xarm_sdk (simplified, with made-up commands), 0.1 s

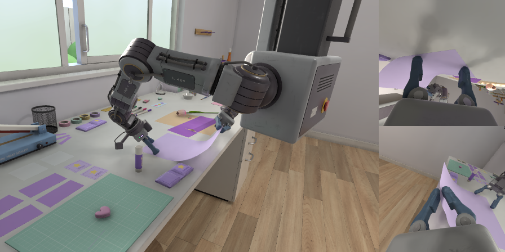R 235 -21 89, -40 91 -11, 74 39 55, 1. L 394 181 15, -32 -57 -76, 87 -49 0, 72. Base. Camera -219 739 421, 58 -73 -36, -76 -65 9
right.set_servo_cartesian([235.0, -21.1, 88.7, 101.6, -55.8, -166.2])
right.set_gripper_position(15)
left.set_servo_cartesian([394.3, 181.0, 15.1, 179.9, 40.3, 60.7])
left.set_gripper_position(847)
base.move(0.0, 0.0, 0.0)

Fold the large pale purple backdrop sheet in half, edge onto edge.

right.set_servo_cartesian([267.8, -13.5, 112.4, 91.8, -79.9, -165.0])
right.set_gripper_position(0)
left.set_servo_cartesian([393.7, 180.9, 12.0, 180.0, 40.1, 60.8])
left.set_gripper_position(846)
base.move(-0.1, 0.2, 0.0)
